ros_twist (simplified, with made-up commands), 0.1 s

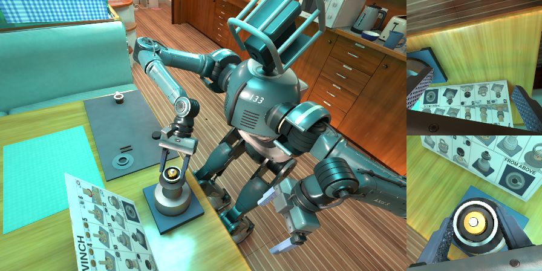R 427 57 194, 45 37 -82, 64 -77 0, 59. L 317 358 253, 29 -18 -94, 50 86 -1, 110. Base. Camera 630 449 772, -45 -57 -68, -83 55 9

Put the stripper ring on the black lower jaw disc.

right_twist: {linear: {x: 0.001, y: 0.005, z: -0.025}, angular: {x: 0.00, y: 0.00, z: 0.00}}
right_gripper: {position: 0.049}
left_twist: {linear: {x: 0.000, y: 0.000, z: 0.000}, angular: {x: 0.00, y: 0.00, z: 0.00}}
left_gripper: {position: 0.110}
cmd_vel: {linear: {x: 0.000, y: 0.000}, angular: {z: 0.00}}
